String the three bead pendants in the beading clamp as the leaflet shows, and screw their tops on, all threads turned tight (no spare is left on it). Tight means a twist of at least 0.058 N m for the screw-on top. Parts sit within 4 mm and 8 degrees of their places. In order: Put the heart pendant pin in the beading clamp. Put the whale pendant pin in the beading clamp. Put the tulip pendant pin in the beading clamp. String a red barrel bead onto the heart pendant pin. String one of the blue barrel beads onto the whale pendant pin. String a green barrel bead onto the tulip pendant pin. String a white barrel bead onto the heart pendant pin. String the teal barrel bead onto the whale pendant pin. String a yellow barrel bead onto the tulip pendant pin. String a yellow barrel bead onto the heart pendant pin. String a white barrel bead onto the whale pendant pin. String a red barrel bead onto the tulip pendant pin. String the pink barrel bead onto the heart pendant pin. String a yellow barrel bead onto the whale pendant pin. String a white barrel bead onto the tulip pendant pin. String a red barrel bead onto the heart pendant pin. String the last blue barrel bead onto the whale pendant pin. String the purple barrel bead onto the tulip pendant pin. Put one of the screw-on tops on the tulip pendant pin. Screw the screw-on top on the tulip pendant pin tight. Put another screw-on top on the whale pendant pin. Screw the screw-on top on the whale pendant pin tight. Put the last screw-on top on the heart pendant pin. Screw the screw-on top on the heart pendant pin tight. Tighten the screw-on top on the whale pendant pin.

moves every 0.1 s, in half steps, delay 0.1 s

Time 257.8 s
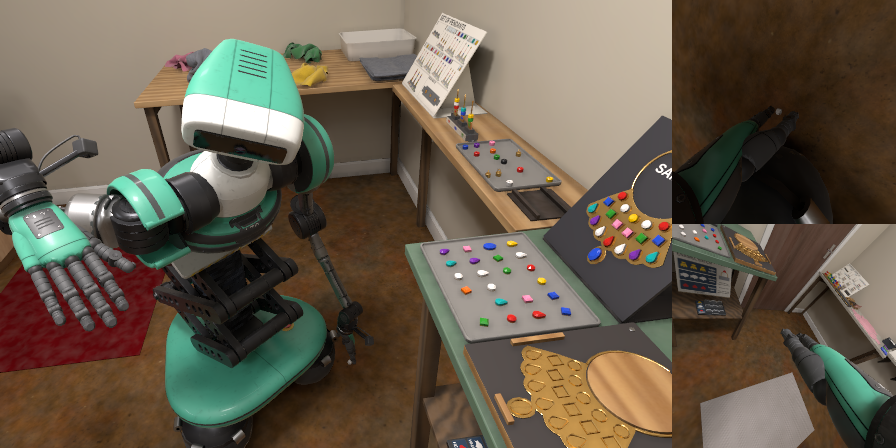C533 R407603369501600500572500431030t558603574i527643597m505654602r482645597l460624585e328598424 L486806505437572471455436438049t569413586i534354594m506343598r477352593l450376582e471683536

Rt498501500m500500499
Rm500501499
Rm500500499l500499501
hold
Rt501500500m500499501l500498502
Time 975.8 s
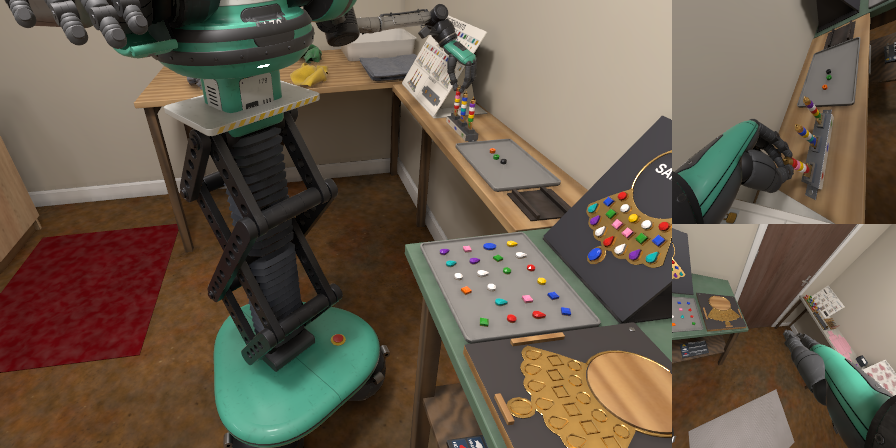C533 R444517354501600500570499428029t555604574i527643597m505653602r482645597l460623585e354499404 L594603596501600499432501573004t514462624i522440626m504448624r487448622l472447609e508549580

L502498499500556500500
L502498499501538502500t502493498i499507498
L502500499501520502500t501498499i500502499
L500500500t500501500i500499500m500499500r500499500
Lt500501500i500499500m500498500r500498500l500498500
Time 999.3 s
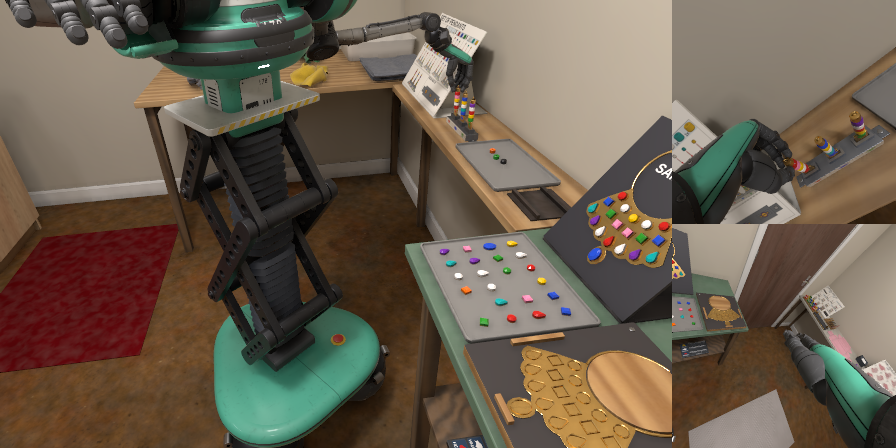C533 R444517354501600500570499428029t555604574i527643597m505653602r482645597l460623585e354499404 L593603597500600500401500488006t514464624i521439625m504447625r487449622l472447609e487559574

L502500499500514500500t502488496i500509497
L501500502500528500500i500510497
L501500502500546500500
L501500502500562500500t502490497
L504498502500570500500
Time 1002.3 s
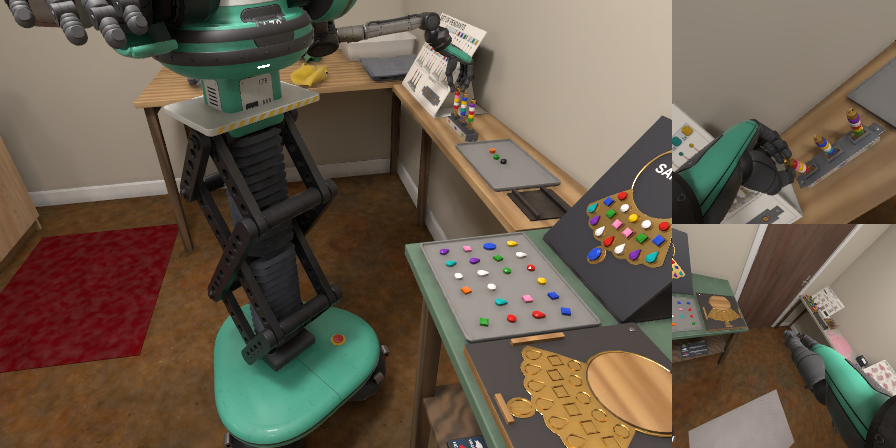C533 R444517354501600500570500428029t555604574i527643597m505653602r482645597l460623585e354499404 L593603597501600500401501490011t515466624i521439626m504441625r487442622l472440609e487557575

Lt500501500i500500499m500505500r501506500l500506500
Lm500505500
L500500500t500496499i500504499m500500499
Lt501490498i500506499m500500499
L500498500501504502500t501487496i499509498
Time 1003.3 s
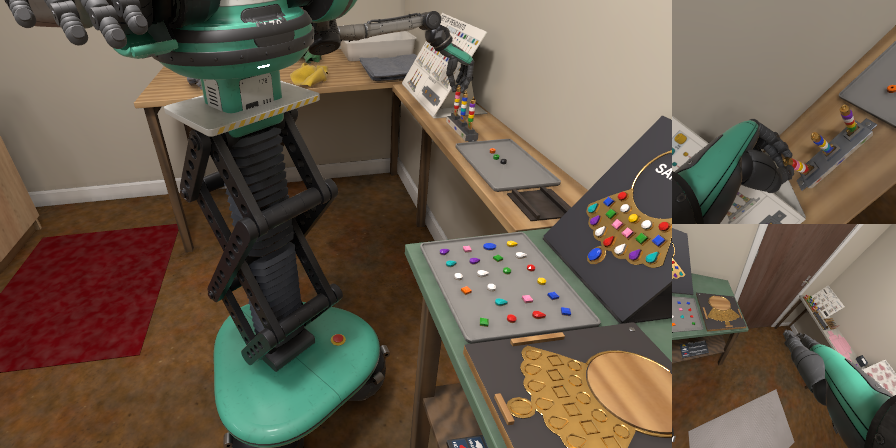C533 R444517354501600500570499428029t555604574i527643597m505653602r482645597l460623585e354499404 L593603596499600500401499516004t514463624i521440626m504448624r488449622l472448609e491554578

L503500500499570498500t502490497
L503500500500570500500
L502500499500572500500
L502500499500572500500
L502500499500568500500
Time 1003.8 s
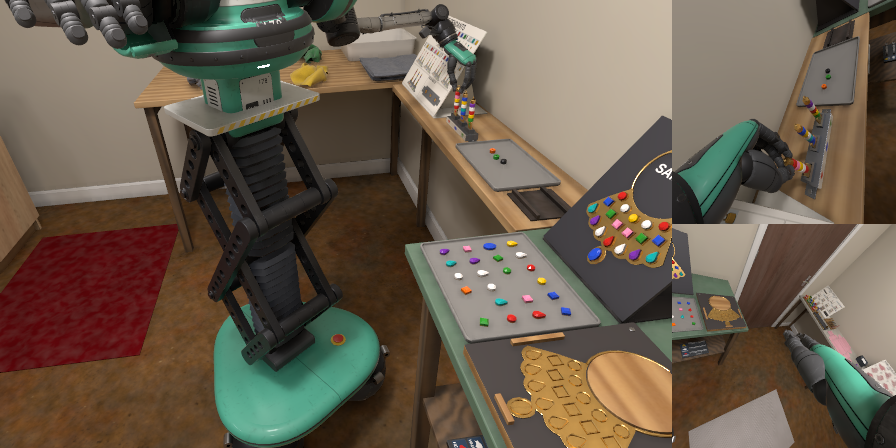C533 R444517354501600500570499428029t555604574i527643597m505653602r482645597l460623585e354499404 L594603596500600499432501574004t515464624i521441626m504448624r488449622l472448609e508549580

L502498499500554500500
L500498500500538500500t501494498i499507498m500499500
L500500500500520500500t500498499i500502499m500499500
L500500500501508502500t500501500i500499500r500499500l500499500
Lt500501500m500499500r500498500l500498500
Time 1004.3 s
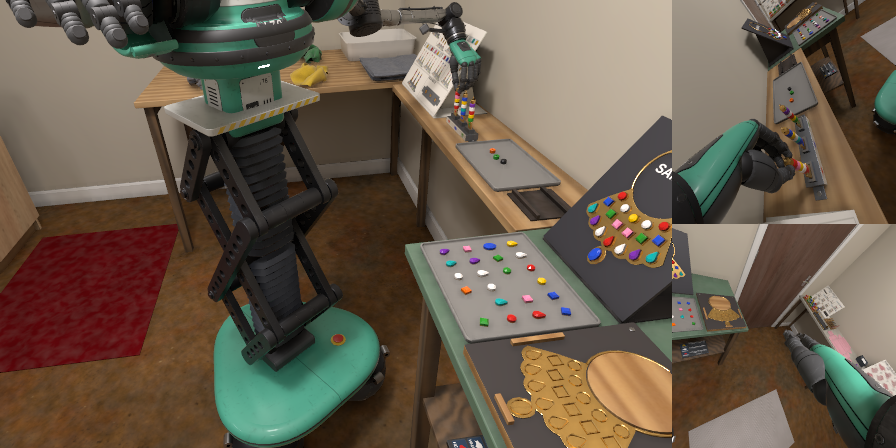C533 R444517354501600500570499428029t555604574i527643597m505653602r482645597l460623585e354499404 L594603596501600499464502593006t515465624i521440626m504448624r488449622l472448609e518545579

L500500500500496500500t500501500i500498500m500498500r500497500l500497500
L500500500500484500500t500502500i500498500m500497500r500497500l500497500
L498500501500468500500t500506500i500495500m500492501r500493500l500494500
L497500503500448500500t500508500i500494499m500489501r500487500l500489500
L497498503500430500500t500495500i500506499m500501501r500504500l500498500e422524504
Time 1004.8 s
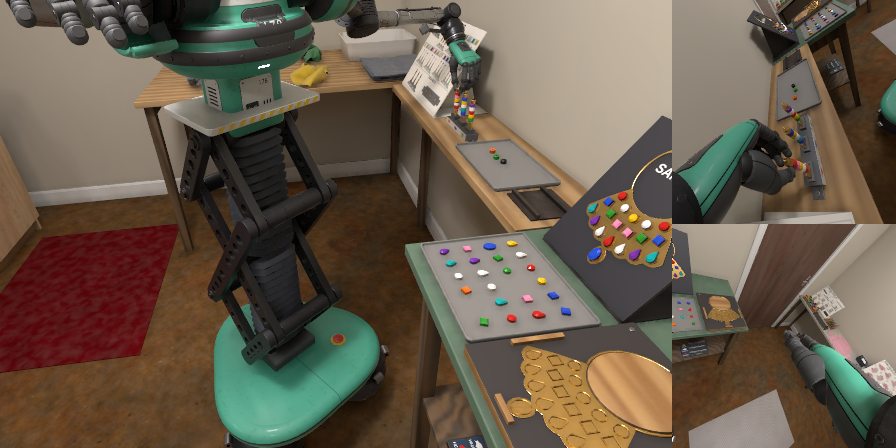C533 R444517354501600500570500428029t555604574i527643597m505653602r482645597l460623585e354499404 L594603596500600499449501586015t515469624i521436626m504442624r488443622l472442609e511549579

L496498501500424500500t500493500i500507500m500503501r500506500l500506500
L497498500502426499500i500505500m500504501r500506499l501506500
L500500500502442499500t500494500i500504500m500505500r500505499l501506500
L500500500500460500500t500499500i500501500m500505500
L500500500500478500500m500506500
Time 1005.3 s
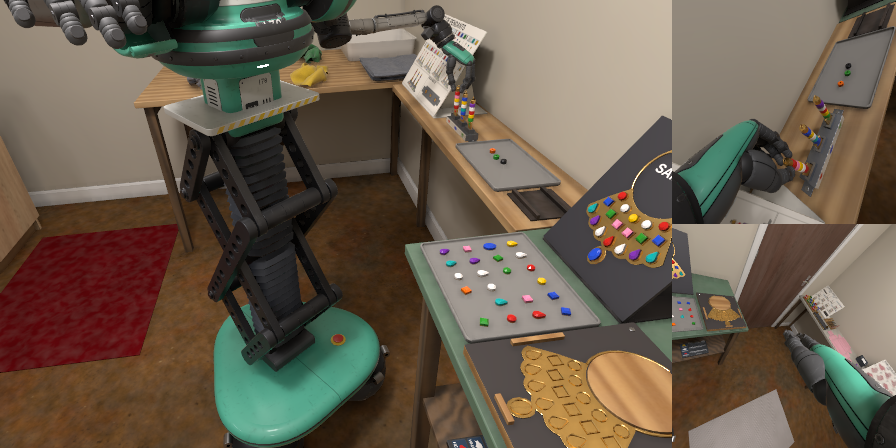C533 R444517354501600500570500428029t555604574i527643597m505653602r482645597l460623585e354499404 L593603597500600500409500540008t514464625i521439626m504444626r488447622l473445610e494553579

L500502500500492500500t501496499i499504499m500500499
Lt502490497i499506498m500500499
hold
Lt501493498
hold
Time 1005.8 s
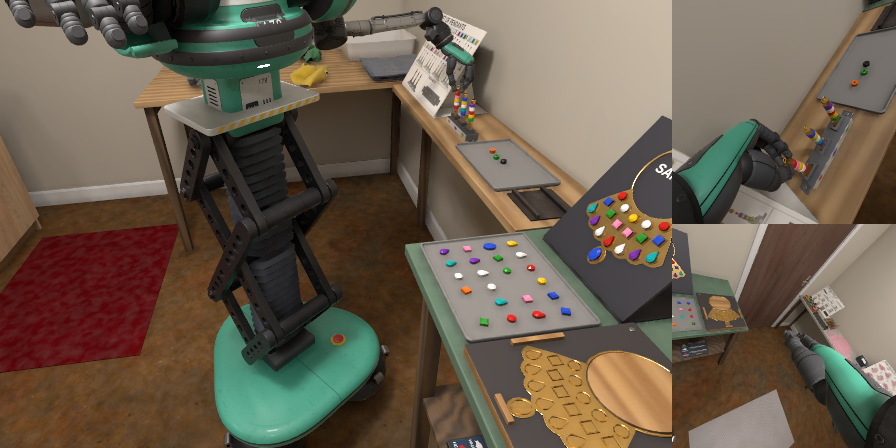C533 R444517354501600500570499428029t555604574i527643597m505653602r482645597l460623585e354499404 L593603597500600499406500534005t514463624i521439626m504447625r488449621l473447610e493553579

L500500500500502500500t501493498i500507498
L500500500500510500500t502491497i500508497
L500500500499522498500t502489497i500509497m500501499
L500500500499538498500t502487496i499510497m500502499
L503500500500550500500t502488496
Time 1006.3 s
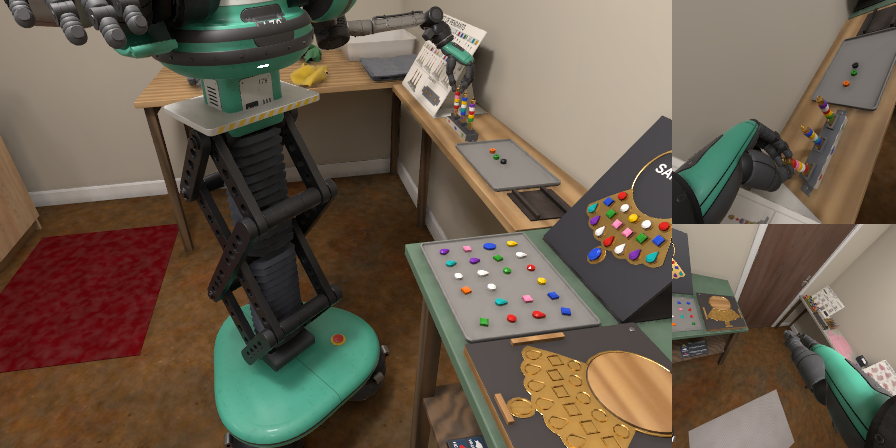C533 R444517354501600500570499428029t555604574i527643597m505653602r482645597l460623585e354499404 L593603597501600499413501549004t514462624i522439626m504447624r488449621l473447610e497553579

L503500500500556500500t502488496
L503500500500558500500i499512496
L503500500500558500500
L502500499500556500500t501488496
L502498499500544500500t501487496
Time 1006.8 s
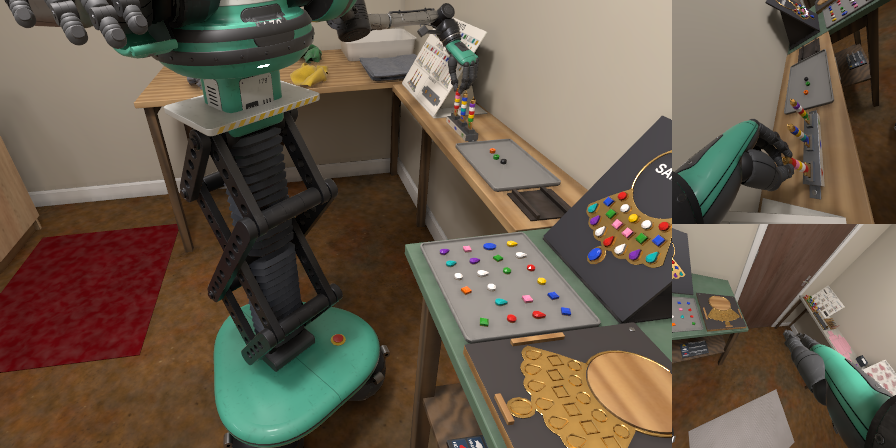C533 R444517354501600500570499428029t555604574i527643597m505653602r482645597l460623585e354499404 L594603596501600498450502587003t515462624i521439626m504448624r488449621l473447610e513547580

L502498499500530500500t501490497i499509497
L500500500500516500500t500497499i500503499
L500500500501506502500t500501500i500499500m500499500r500499500l500499500
Lt500502500i500499500m500498500r500498500l500498500
L500500500500496500500t500502500i500498500m500497500r500497500l500497500
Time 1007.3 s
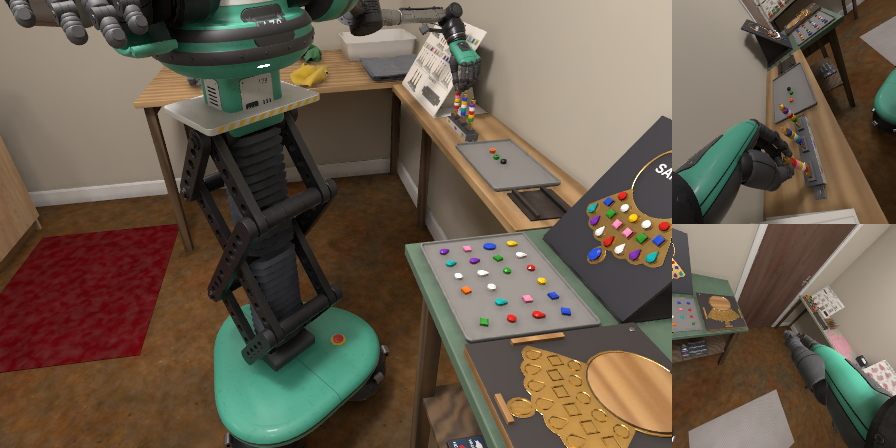C533 R444517354501600500570499428029t555604574i527643597m505653602r482645597l460623585e354499404 L594603596500600499464501593006t515463624i522437627m504447624r488449621l473446610e518545579

L500500500500486500500t500502500i500498500m500497500r500497500l500497500
L498500501500470500500t500505500i500495500m500492501r500493500l500494500
L497498500500450500500t500509500i500494499m500489501r500487500l500490500
L497498500500434500500i499497499e422524504
L496498498500428500500i499500499r500492500l500493500
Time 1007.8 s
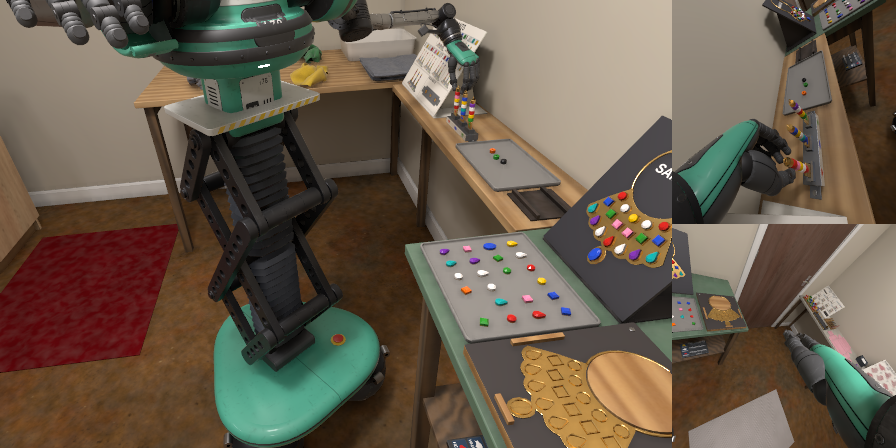C533 R444517354501600500570500428029t555604574i527643597m505653602r482645597l460623585e354499404 L594603596500600499433501574023t514471624i521432626m504436625r488436621l473436610e506550580

L499498498502428499500m500498500l500495500
L500500497502428499500i500501500e437528486
L500500497500430500500e449534478
L500500497499442498500
L502500499499460498500t500496500i500503500m500502500r500502500l500503500
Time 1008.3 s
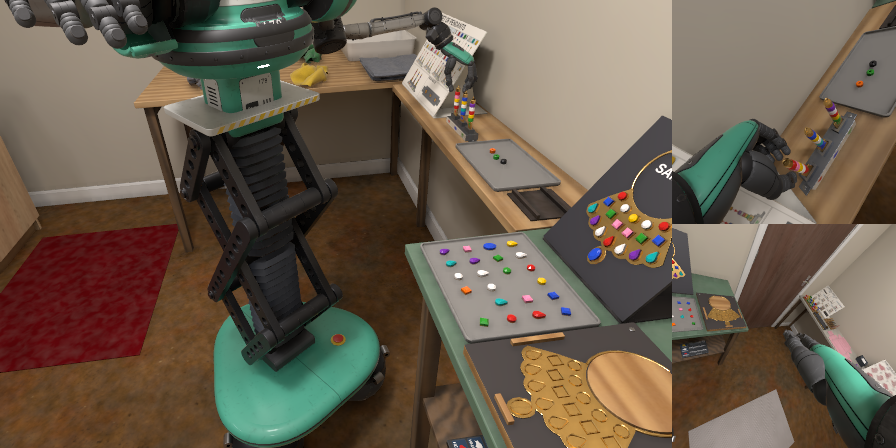C533 R444517354501600500570500428029t555604574i527643597m505653602r482645597l460623585e354499404 L593603596500600500402501520025t515473624i521433625m504434625r488433621l473431610e491556576

L500500500500480500500t500494500i500505500m500505500r500504500l500505500
Li500505500r500504500l500505500
Lt500495500i500506500m500505500r500504500l500506500
Lt500495500i500506500m500505500r500504500l500506500
Li500506500m500505500r500504500l500506500
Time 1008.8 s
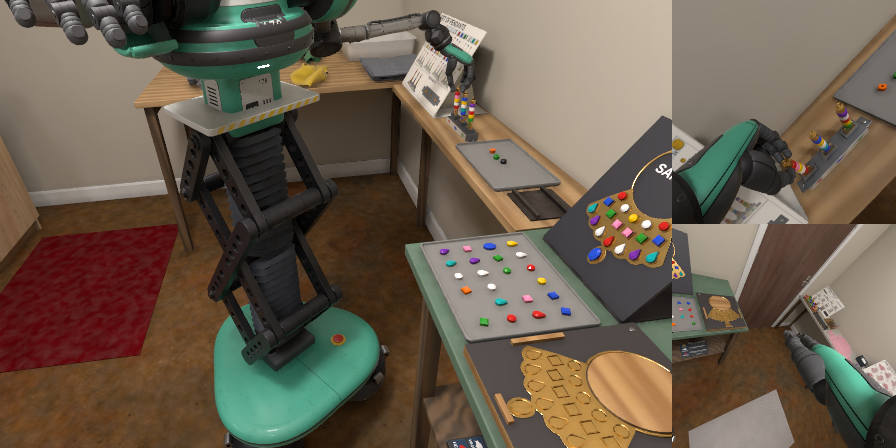C533 R444517354501600500570499428029t555604574i527643597m505653602r482645597l460623585e354499404 L593603596500600500401501511011t515466625i521440626m504440625r488439621l472439610e489557576

Lt500499500i500502500m500505500r500504500l500506500
Lt500500499i500501499m500505500r500504500l500506500
Lm500505500r500504500
Lt501498499i500502499m500503500r500505500
L500500500500508500500t501491498i500506499m500500499r500506500
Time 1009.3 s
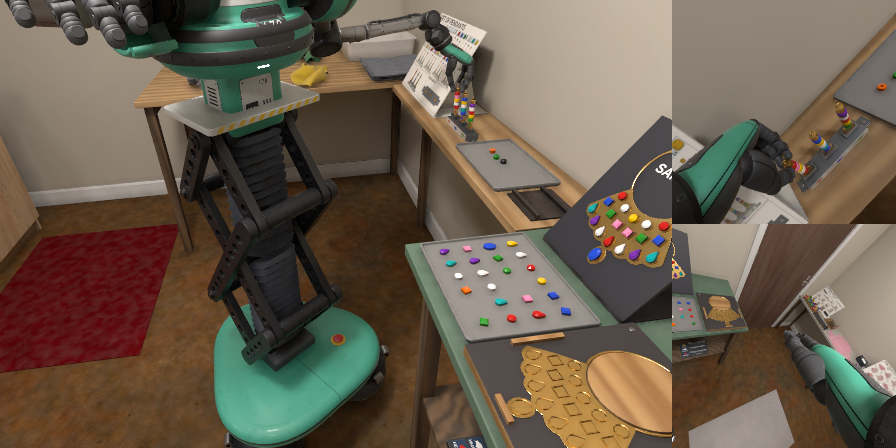C533 R444517354501600500570499428029t555604574i527643597m505653602r482645597l460623585e354499404 L593603596500600500401500511008t515467624i521441625m504447625r488445621l472447610e490557576

L502498499500516500500t501485496i500509498m500501499
L500498500500528500500t502481494i499511497m501502498
L500500500498536501500t501484494i499512495m501503498
L501500502500540500500t501490497i499511496r500501500l500501500
L501500502500542500500m500503499
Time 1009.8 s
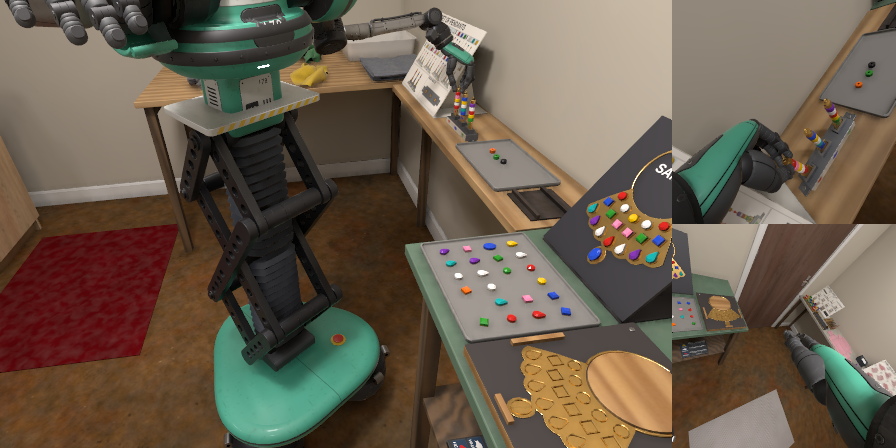C533 R444517354501600500570499428029t555604574i527643597m505653602r482645597l460623585e354499404 L593603596500600499407501537004t516463624i522441626m504447624r488449621l472447610e494555577

L500498500500542500500t500490497
L500498500500542500500t499489496m500501500
L502500499500540500500t499488496
L502500499500540500500
L500498500500542500500t500488496i498512496
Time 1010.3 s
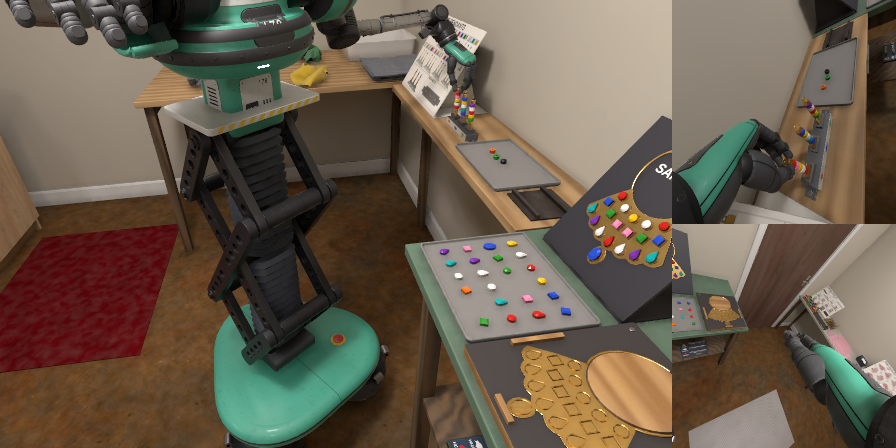C533 R444517354501600500570499428029t555604574i527643597m505653602r482645597l460623585e354499404 L594603596501600499429501570004t516463624i522441626m504448625r488450621l472448610e504552579

L500500500500542500500t500487496m500502499
L500500500500542500500
L500498500500540500500
L501498502501532502500t499487495i500513495
L502500499501522502500t498486495i500514495
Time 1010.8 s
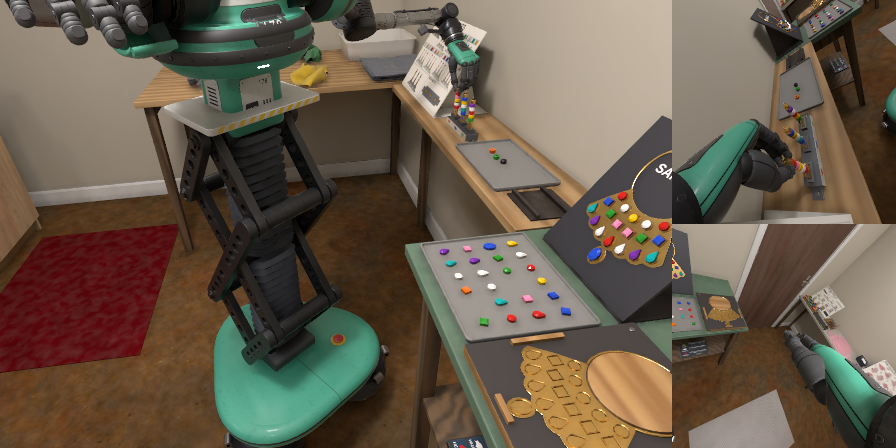C533 R444517354501600500570499428029t555604574i527643597m505653602r482645597l460623585e354499404 L594603596501600499459501591004t516463624i521440626m504448624r488450621l472448610e516547579

hold
L500498500500502500500
hold
Lt500485495
hold
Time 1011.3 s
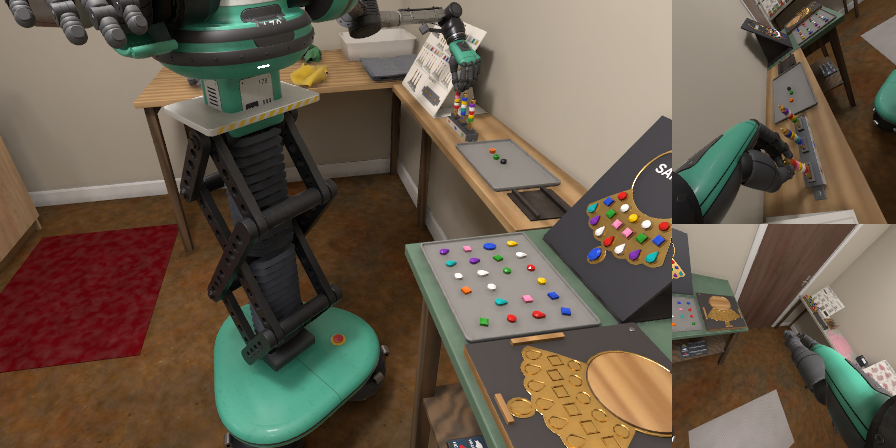C533 R444517354501600500570499428029t555604574i527643597m505653602r482645597l460623585e354499404 L594603596501600499463501593004t515463624i522441626m504448624r488450621l472448610e517546579

hold
hold
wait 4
L500500503500502500500t500492497i499508497m500501499
L498500504t500499500i500501500m500501500
Lt500501500i500499500m500499500r500499500l500499500
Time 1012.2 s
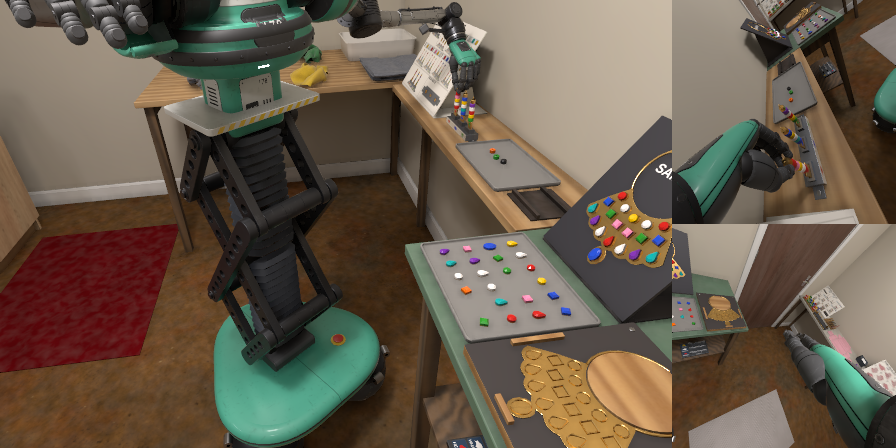C533 R444517354501600500570499428029t555604574i527643597m505653602r482645597l460623585e354499404 L594603596501600499464501593005t516463624i522440626m504448624r488450621l472448610e518546579

Lt500501500i500499500m500498500r500498500l500498500
Lt500502500i500498500m500497500r500497500l500497500
Lt500502500i500498500m500497500r500496500l500496500
Lt500508499i500493499m500489500r500493499l500490500
Lt500507500m500489501r500488500l500489500
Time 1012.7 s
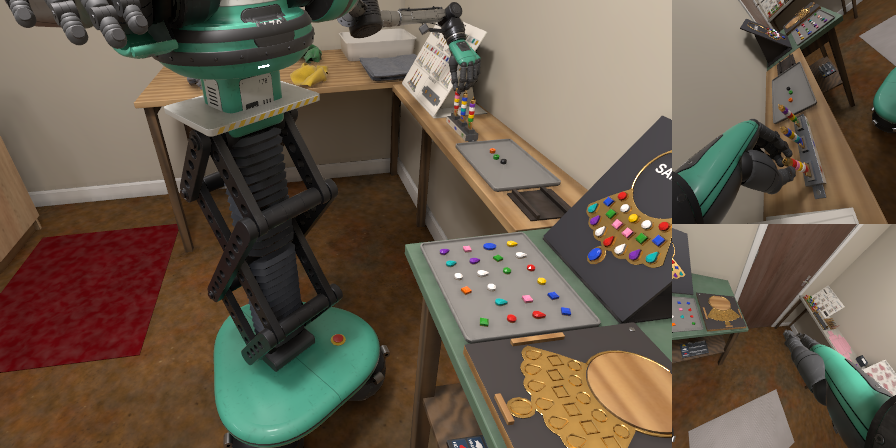C533 R444517354501600500570499428029t555604574i527643597m505653602r482645597l460623585e354499404 L594603596501600499464501593013t516467624i522437626m504443625r488445621l472442610e518546579

Li499496499r500489500
Lr500491501l500493500
hold
Li500501500m500499500
hold
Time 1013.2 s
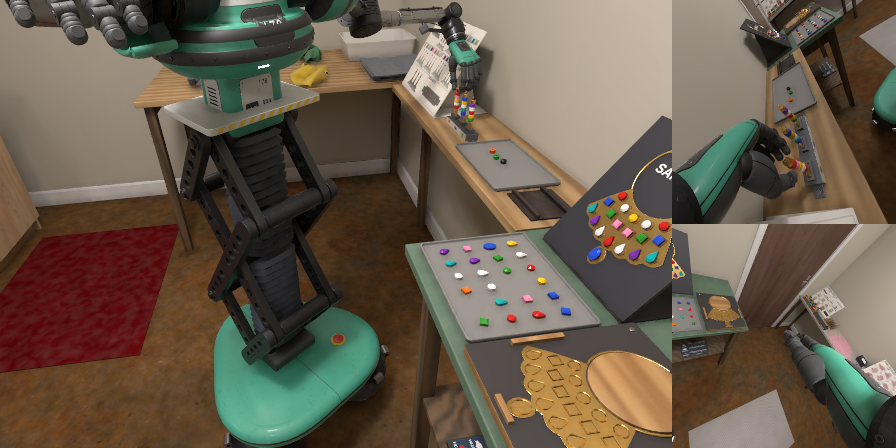C533 R444517354501600500570499428029t555604574i527643597m505653602r482645597l460623585e354499404 L594603596501600499463501593025t516473625i521433625m504433626r488433622l472431610e518546579

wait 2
L500500500500486500500
L500500500500468500500
L499498498500450500500
L497498500500436500500e428526502
L497498500500428500500
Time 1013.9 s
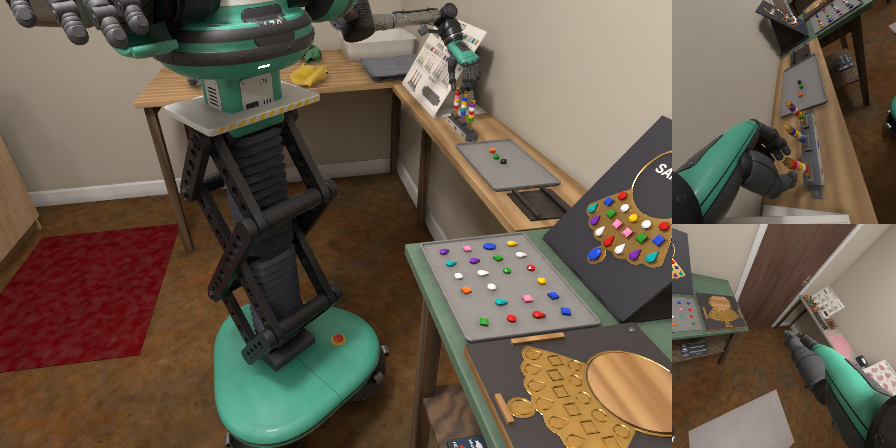C533 R444517354501600500570500428029t555604574i527643597m505653602r482645597l460623585e354499404 L593603596500600499439501579025t516473625i521433625m504433626r488433622l472431610e506551579

L499500498500426500500
L502500499500426500500
L502500499499430498500
L500498497499444498500
L499498498500460500500t499497500i500502500m500503500r500503500l500504500
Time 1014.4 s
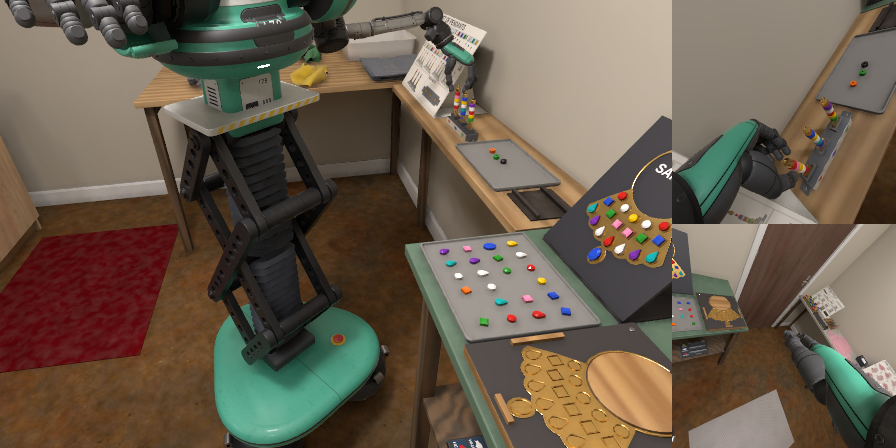C533 R444517354501600500570500428029t555604574i527643597m505653602r482645597l460623585e354499404 L593603596500600499403500524025t516473625i521433625m504433626r488433622l472431610e491556577

L500500500500480500500t499494500i500505500m500506500r500505500l500506500
L500502500r500505500
Lt500495500i500505500m500506500r500505500l500506500
Lt500495500i500505500m500506500r500505500l500506500
Lt500495500i500505500m500506500r500505500l500506500
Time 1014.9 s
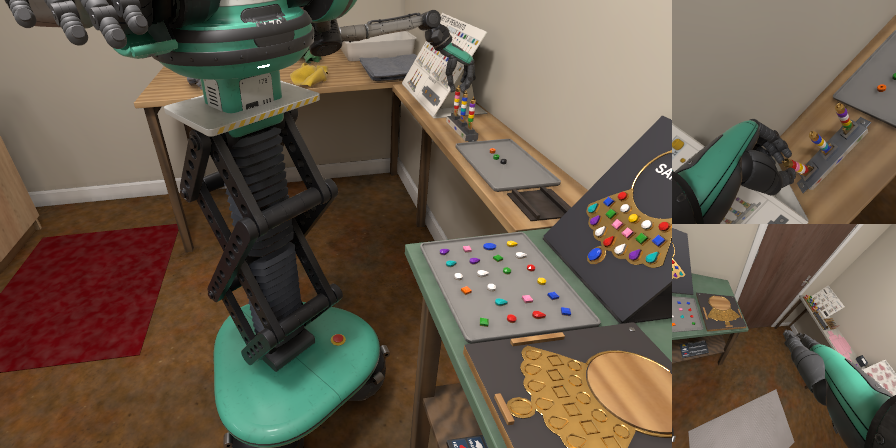C533 R444517354501600500570499428029t555604574i527643597m505653602r482645597l460623585e354499404 L593603596500600499401500511012t515467625i521439625m504440626r488439622l472438610e490556576

Lt500497500i500505500m500506500r500505500l501506500
Lt500500499i500500499m500506500r500505500l501506500
Lt501494498i500503499m500501499r500506500
Lt501487496i499506498m500501498
Lt501485496i499508498
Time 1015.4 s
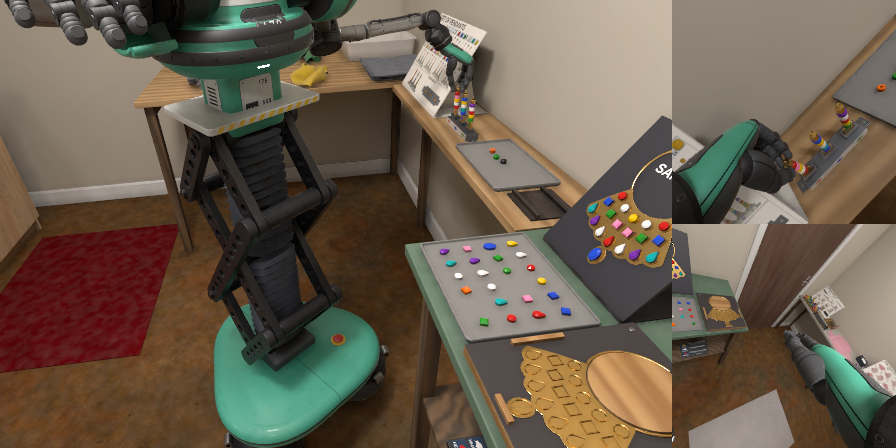C533 R444517354501600500570499428029t555604574i527643597m505653602r482645597l460623585e354499404 L593603596500600499401500511007t515465624i521441626m504447626r488447622l473447610e490556576

L500500500500506500500t501487496i499509497
L500498500501516502500i499510497m501503499
L500500500501528502500t501490497
L500500500500536500500
L500500500500540500500
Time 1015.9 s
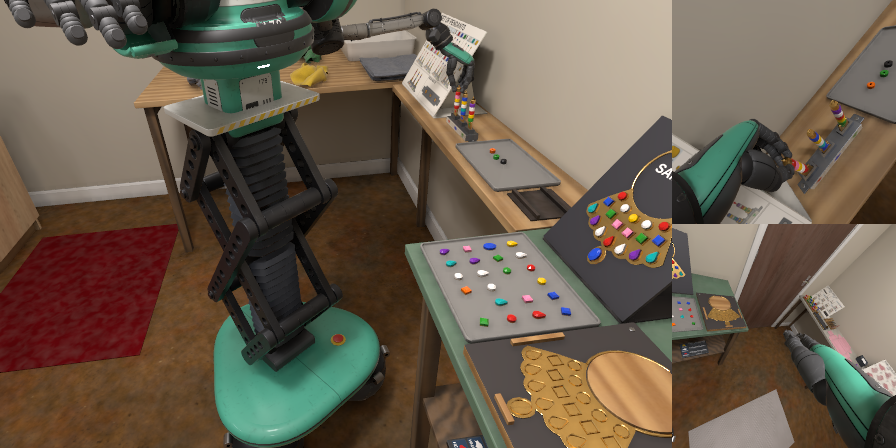C533 R444517354501600500570499428029t555604574i527643597m505653602r482645597l460623585e354499404 L593603596500600500404500526005t515463624i521440626m504446625r488449622l473447610e493555577

L501500502500542500500
L501500502500542500500t499489496i500511496m500500499
L500500500500540500500
L500500500500540500500
L502498499500542500500
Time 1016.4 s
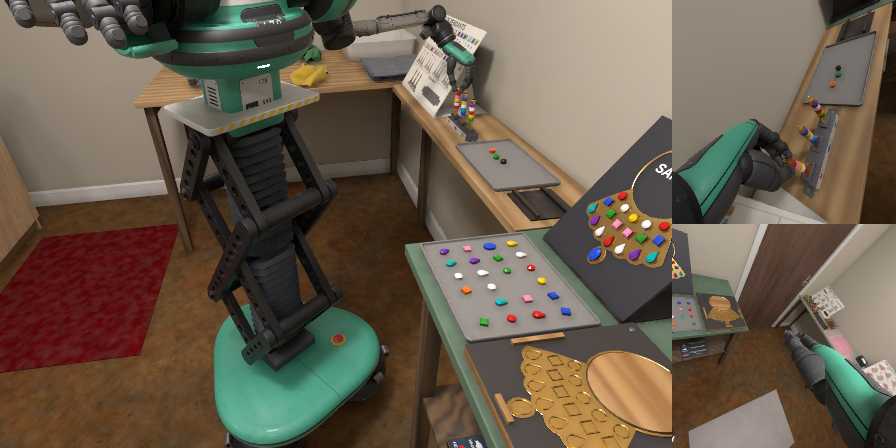C533 R444517354501600500570499428029t555604574i527643597m505653602r482645597l460623585e354499404 L593603596500600500421500561005t515463624i521440626m504446624r488449622l473447610e502552579

L502498499500542500500
L501500502500542500500
L501500502500542500500
L500498500500540500500
L500498500500530500500
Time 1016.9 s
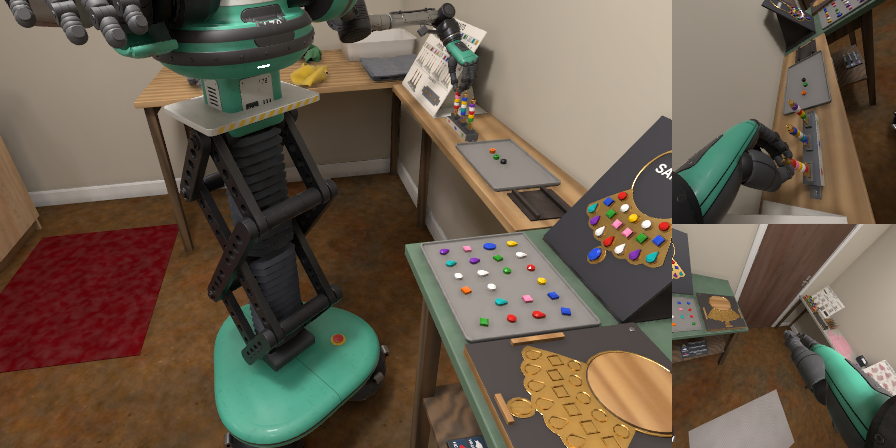C533 R444517354501600500570499428029t555604574i527643597m505653602r482645597l460623585e354499404 L594603596501600499451501587005t515463624i522441626m504446624r488449622l473447610e514548579

L502498499500520500500
L500500500501512502500
hold
L500498500500500500500
hold
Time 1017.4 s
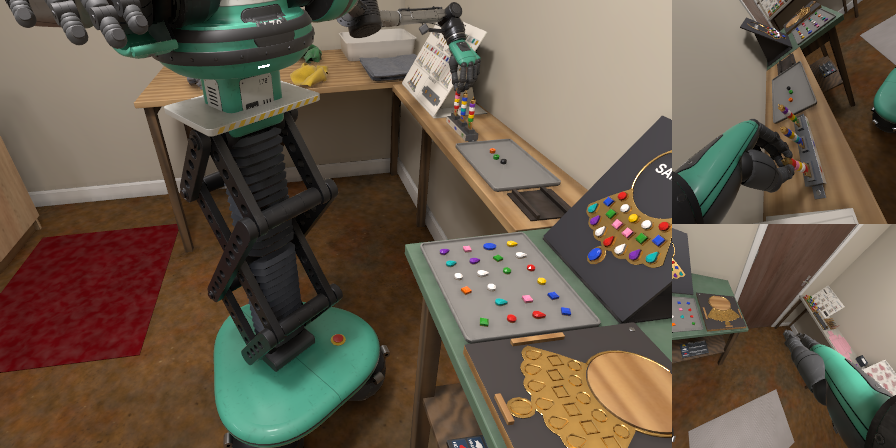C533 R444517354501600500570499428029t555604574i527643597m505653602r482645597l460623585e354499404 L593603596501600499463501593005t515463624i522441626m504446624r488449622l473447610e517546579

hold
hold
Lm500501501
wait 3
L500500500500502500500t500491497i499508497
Lt500497499i500503499
L500498500t500501500i500499500m500499500
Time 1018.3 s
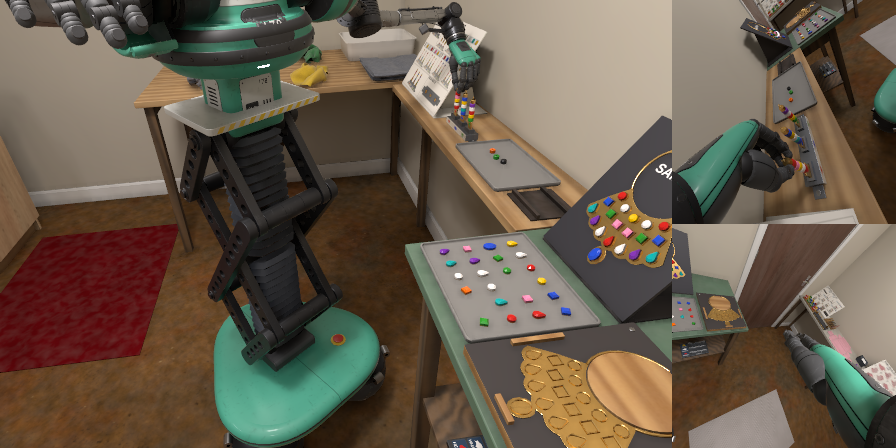C533 R444517354501600500570499428029t555604574i527643597m505653602r482645597l460623585e354499404 L594603596501600499463501593005t515463624i521440626m504446626r488449622l473447610e517546579

Lt500501500i500499500m500498500r500498500l500498500
Lt500502500i500498500m500497500r500497500l500497500
Lt500502500i500498500m500497500r500496500l500496500
Lt500505500i500496500m500494500r500494500l500494500
Lt500508500i500493500m500489500r500490499l499487500
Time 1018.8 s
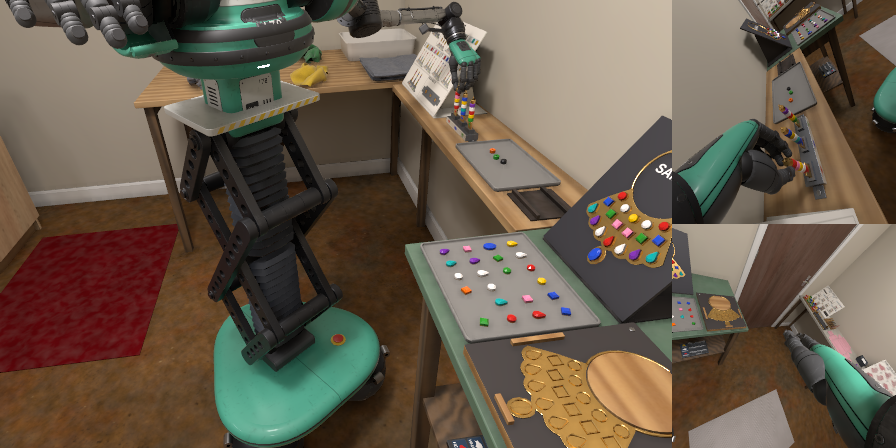C533 R444517354501600500570499428029t555604574i527643597m505653602r482645597l460623585e354499404 L594603596501600499463501593012t515467624i522437626m504442625r488445622l473443610e517546579

Li499496499r500492499l500491500
Lt500504500m500494500r500491500l501493500
Ll500496499
hold
Ll499498500
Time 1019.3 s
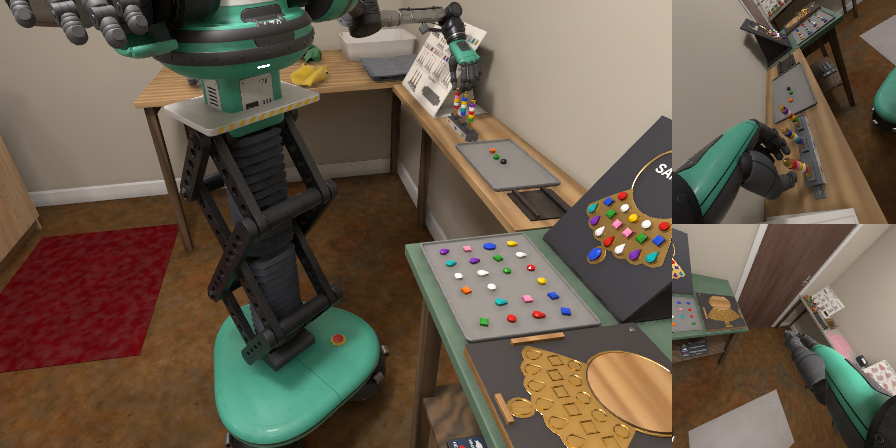C533 R444517354501600500570499428029t555604574i527643597m505653602r482645597l460623585e354499404 L594603596501600499463501593026t515473624i521433625m504433626r488433621l473432609e517546579

Li500501500
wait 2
L498500501498486501500
L498500501498468501500e464510507
L498500501500450500500
L497500500500436500500
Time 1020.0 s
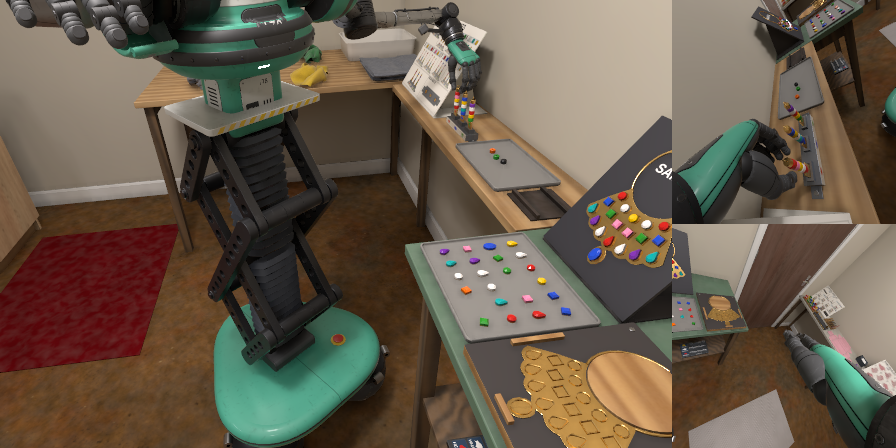C533 R444517354501600500570500428029t555604574i527643597m505653602r482645597l460623585e354500403 L593603596500600499444501583025t515473624i521434625m504433626r488433621l472431609e510548580

L499500498500428500500
L499500498500426500500
L500500500500426500500
L502498499502430499500
L502498499502444499500e463516487
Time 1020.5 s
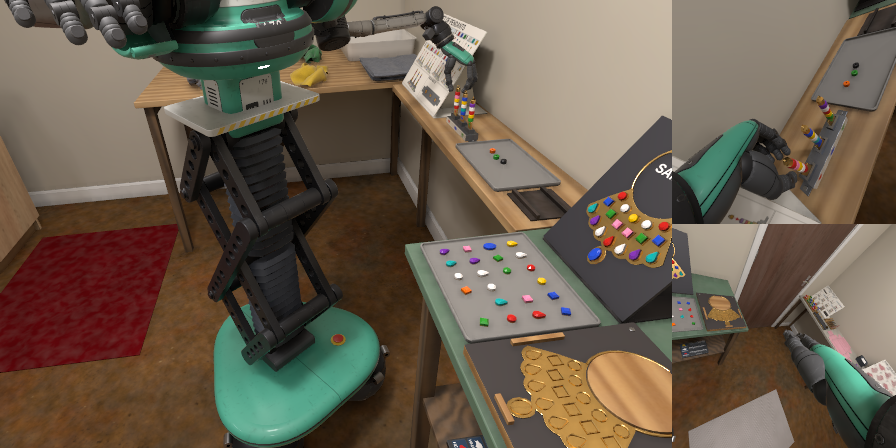C533 R444517354501600500570499428029t555604574i527643597m505653602r482645597l460623585e354500403 L593603597500600500404500529025t515473624i521434625m504433626r488433621l472431609e492554578

L500500497500460500500t500497500i500502500m500503500r500502500l500503500e481524482
Lt500495500i500504500m500505500r500505500l500506500
Lt500495500m500505500
L500500500500500500500t500495500i500504500m500506500r500505500l500506500
L500500500500498500500t500496500i500504500m500506500r500505500l500506500
